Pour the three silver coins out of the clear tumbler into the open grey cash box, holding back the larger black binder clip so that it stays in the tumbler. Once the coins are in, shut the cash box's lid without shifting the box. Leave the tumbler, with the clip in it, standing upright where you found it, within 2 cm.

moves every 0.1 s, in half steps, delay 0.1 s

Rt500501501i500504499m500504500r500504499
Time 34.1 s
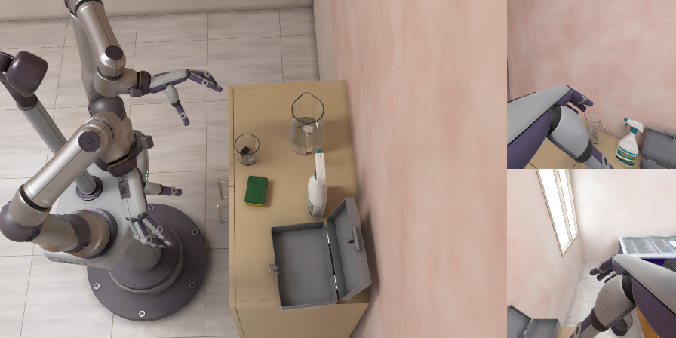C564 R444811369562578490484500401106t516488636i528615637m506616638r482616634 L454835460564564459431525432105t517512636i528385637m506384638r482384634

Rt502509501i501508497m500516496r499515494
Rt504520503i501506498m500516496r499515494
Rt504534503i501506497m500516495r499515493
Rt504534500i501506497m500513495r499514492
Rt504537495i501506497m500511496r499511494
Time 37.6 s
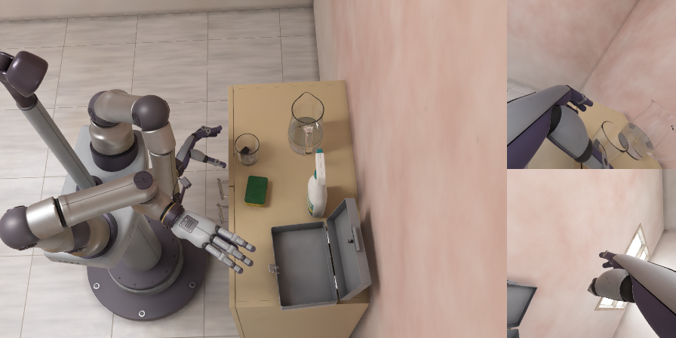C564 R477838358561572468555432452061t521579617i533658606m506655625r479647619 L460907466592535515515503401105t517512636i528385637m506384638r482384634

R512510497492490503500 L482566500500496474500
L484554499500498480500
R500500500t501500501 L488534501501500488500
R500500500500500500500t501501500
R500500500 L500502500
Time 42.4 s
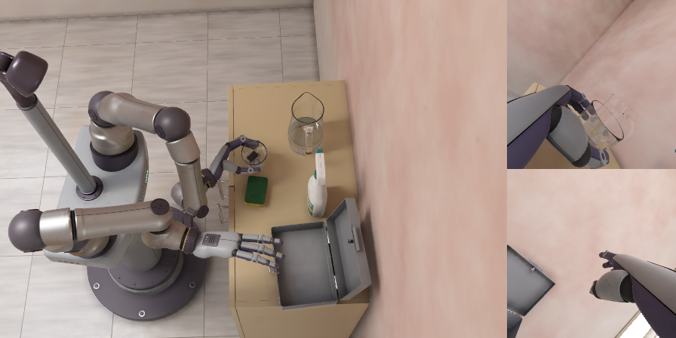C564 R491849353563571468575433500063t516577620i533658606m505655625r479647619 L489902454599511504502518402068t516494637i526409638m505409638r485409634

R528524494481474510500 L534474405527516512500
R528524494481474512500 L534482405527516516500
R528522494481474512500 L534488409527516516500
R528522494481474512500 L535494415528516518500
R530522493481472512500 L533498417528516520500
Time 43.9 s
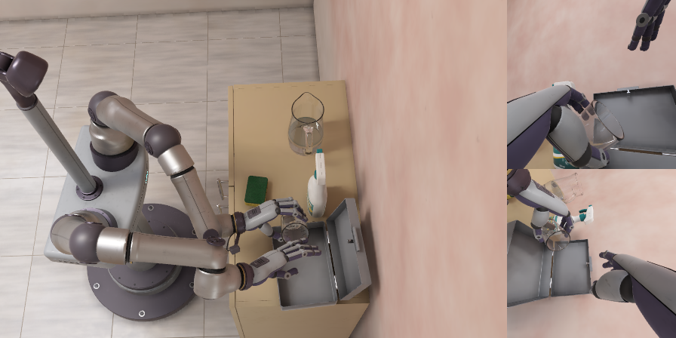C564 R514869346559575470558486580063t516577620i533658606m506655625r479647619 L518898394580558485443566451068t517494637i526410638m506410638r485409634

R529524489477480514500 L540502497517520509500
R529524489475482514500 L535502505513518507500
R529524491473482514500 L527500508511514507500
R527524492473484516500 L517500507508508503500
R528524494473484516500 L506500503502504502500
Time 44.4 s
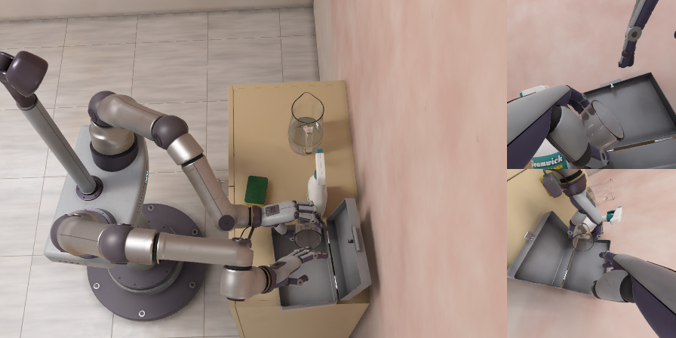C564 R522875343555575463541514590063t516577620i533658606m505655625r479647619 L528899393572567481431566472068t517494637i526409638m505410638r485409634

R524520496473486514500
R520518498475490514500 L500498500500500500500
R514514499481492512500
R510510501485494509500
R506506499490498505500
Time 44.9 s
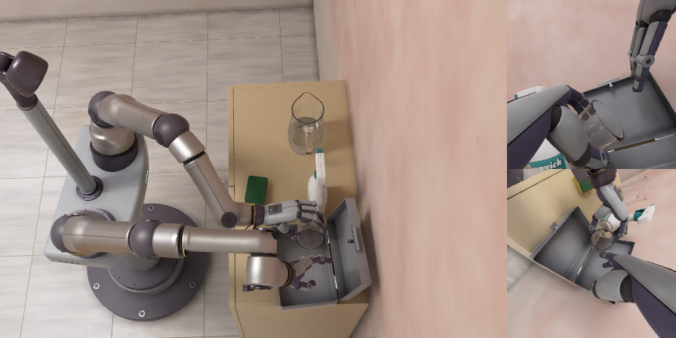C564 R528881341549573453526539588063t516577620i533658606m506655625r479647619 L529899393571568481430566474068t517494637i526409638m505410638r485409634

R504504502496500502500
L498498500
hold
hold
hold
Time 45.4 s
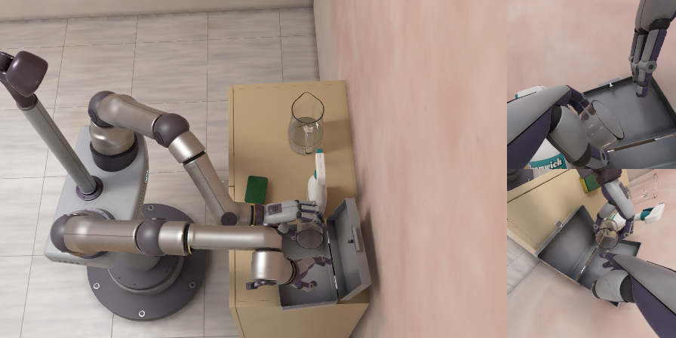C564 R529881341548572450524544586063t516577620i533658606m506655625r479647619 L529899393571568481430566474068t517494637i526409638m506410638r485409634

R496514502500504498500 L500500498506500499500
R495532506498508496500 L500504496514500501500
R491548511497514494500 L499506490524498500500
R489558517499518494500 L499506486530496499500
R488562523499520494500 L499508484532498499500
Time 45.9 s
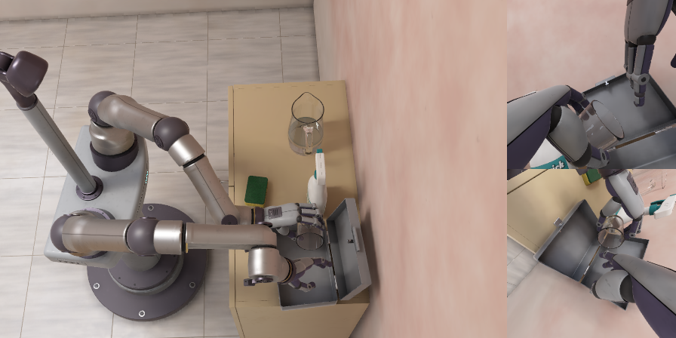C564 R527890343545570445532544584063t516577620i533658606m505655625r479647619 L529900392571570491430569483068t517494637i526409638m505410638r485409634

R488558527498518496500 L499508486530498499500
R488550527498516496500 L499510488526498498500
R490542527500514498500 L499510490522500498500t499479499r500504499
R492532523500512498500 L499510494516502499500
R494528521500510498500 L497508494514500499500
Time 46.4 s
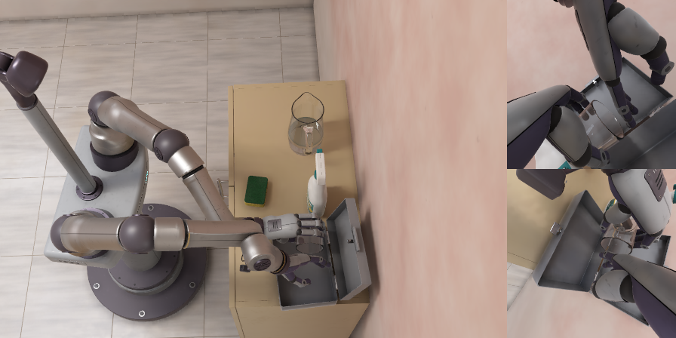C564 R524903349538568437547544577063t516577620i533658606m506655625r479647619 L529903389572569509431572499068t518494637i526410638m506410638r485410634

R495524514504508500500 L499504494516500499500
R497522508510506501500 L499500492518500498500
R498522500516502499500 L499496490522500498500
R499524494522500498500 L497492486526498498500
R499522492524500498500 L497492486526498498500
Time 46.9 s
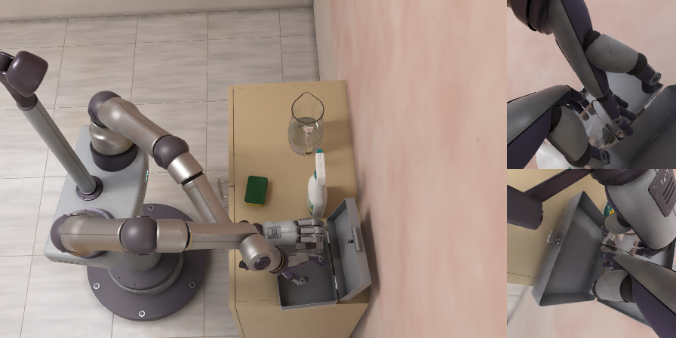C564 R523910352536573442551537578063t516577620i533658606m506655625r479647619 L529904388573565521432572512068t518494637i526410638m505410638r485410633

R501522494524498496500 L497494486524498496500
R502522496524498496500 L499492488524498496500
R502522496526498496500 L499496486526498496500
R502522500526498494500 L499494486527496492500
R504526500525498492500 L497496484529496489500
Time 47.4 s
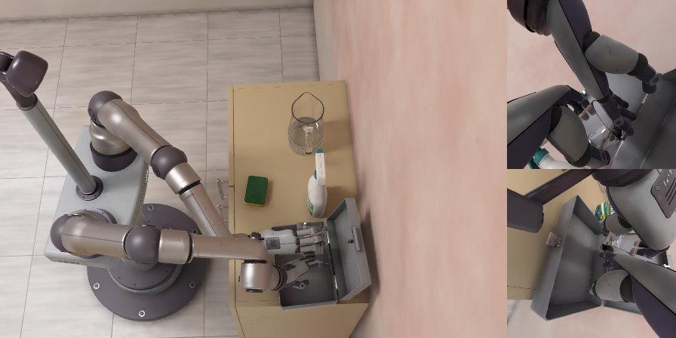C564 R524917351540583460551516584063t516577620i533658606m505655625r479647619 L528902385575555538434570528068t518494637i526410638m506410638r485410633

R506524501523500488500 L495498486525498486500t498479499i500511500
R508522503521500484500 L497500486523500482500
R508520503518500480500 L497500488522500480500
R510518503518502480500 L497500490520500480500
R510520505520502480500 L497500488520500480500
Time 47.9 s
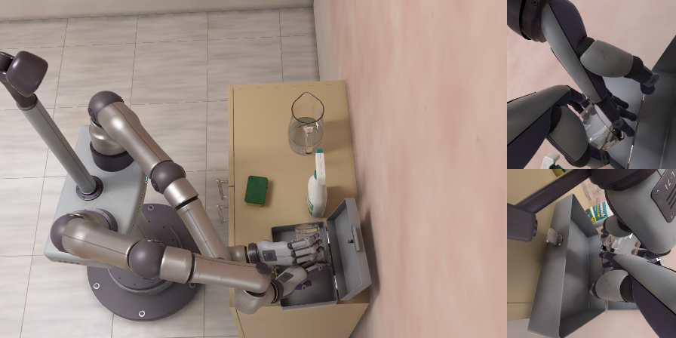C564 R526922352550583475552494585063t516577620i533658606m506655625r479647619 L528901382580535549443571541068t517494637i526410638m505410638r485410633

R513522507524500480500 L499500488522500480500
R515518507526498480500 L499498488526500478500
R519514508526498478500 L499494490526500478500
R519506512528500480500 L501486490528500480500
R519498512529500482500 L503478490529500483500
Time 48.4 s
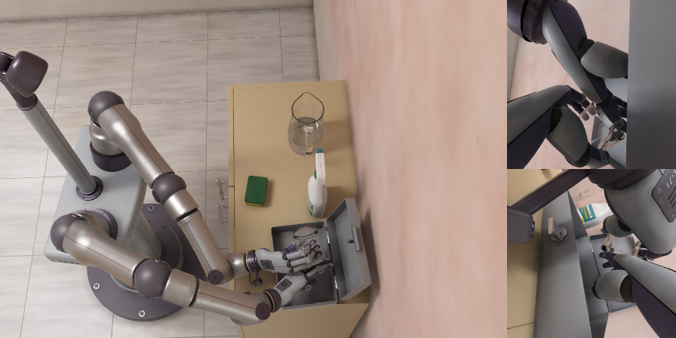C564 R530927355565576493548466581063t516577620i533658606m506655625r479647619 L527899379584507554458570557068t517494637i526410639m506410638r485410633

R515494511523498486500 L503478492523500488500
R510494505517496490500 L503484494515498491500
R500494500510498495500 L502490498510498495500
R489496493504500498500
R492498495 Lt497479499i500511499r500503500
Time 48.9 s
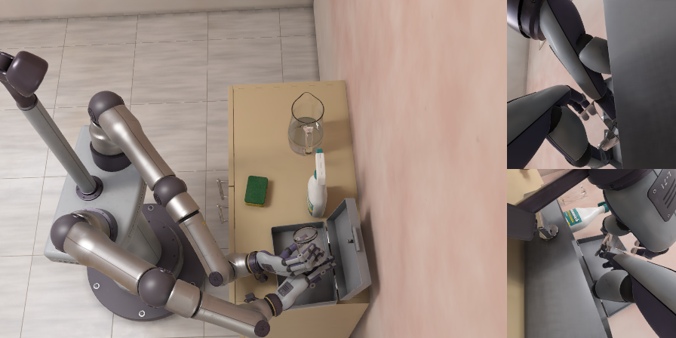C564 R533925357573568507543446573063t516577620i533658606m506655625r479647619 L528893377583487554464562570068t517494637i526410639m505410638r485410633

hold
R500500500
hold
hold
hold
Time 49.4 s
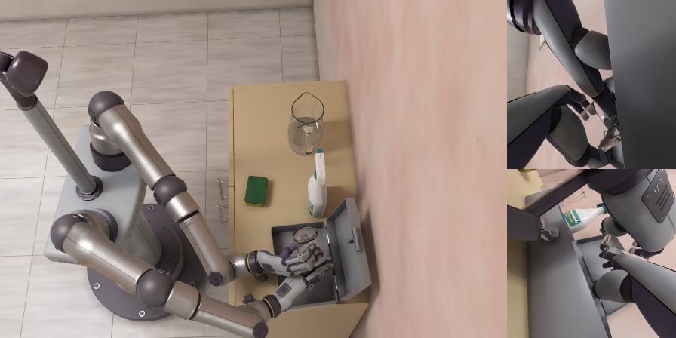C564 R533925357573567507542446573063t516577620i533658606m506655625r479647619 L528894377583487554464562570068t516494637i526410638m506410638r485410633

R496504498490500505500 L498508504490502505500
R492508495481502510500 L497518506479502510500
R490506495473502514500 L497522508473502514500t499479499i500510499
R488504495472502520500 L497520510471500518500
R486492495472500522500 L499510512472500520500
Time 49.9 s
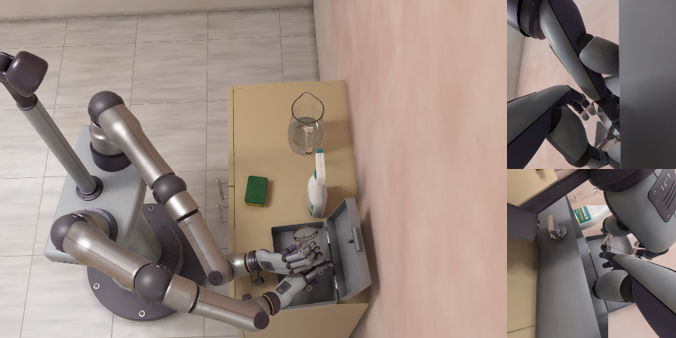C564 R531927355567574496547462579063t516577620i533658606m506655625r479647619 L528898379584503554460569560068t516494637i526410638m505410638r485410634

R483484493472500522500 L501504510474500522500
R485478493474500520500 L501500512476500522500
R488478495478500520500i500501499 L501498510478500520500
R490480495480500522500 L501498510478500522500
R490480497482500520500 L503498510480500522500
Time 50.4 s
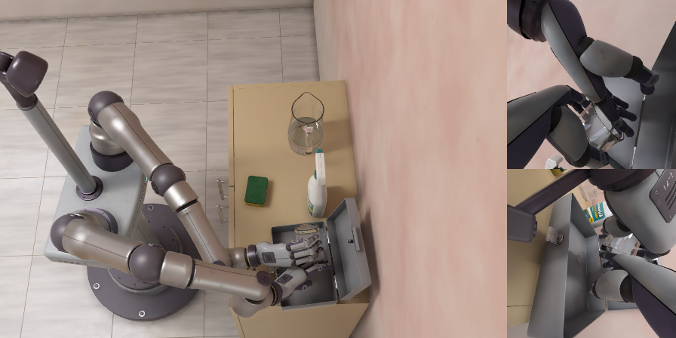C564 R526923353552582478551491585063t516577620i533659605m506655625r479647619 L528901381581532549445572543068t516494637i526410638m506410638r485410634

R490480499479500518500 L503498512478500520500
R492478499477500518500i500500501 L503498514475502518500
R494476501475502514500 L503500516475504512500
R494476501475502508500 L503502516475504508500
R496476502474502506500i500501498 L501502514472502506500
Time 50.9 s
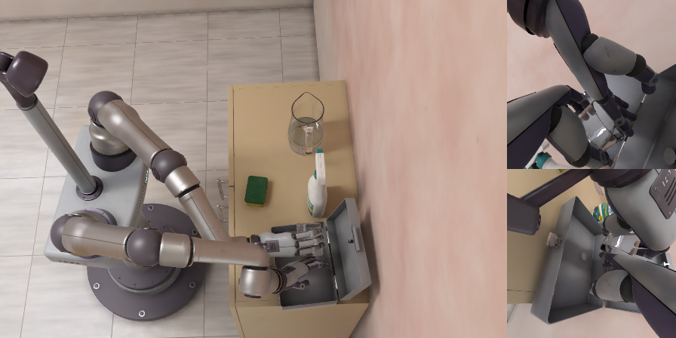C564 R524917351539583460551516584063t516577620i533659606m505655625r479647619 L528902385575555537435570528068t516494637i526410638m505410638r485410634

R498478504476502504500i500502497 L501502512474502506500t500478499i500510499r500503500
R501478506476502504500 L501504512476502506500
R501476506474502504500i500502497 L501504514474502504500
R499474506472500502500i500502497 L501506514472502502500
R501468510472498500500i500502497 L501502514468500503500
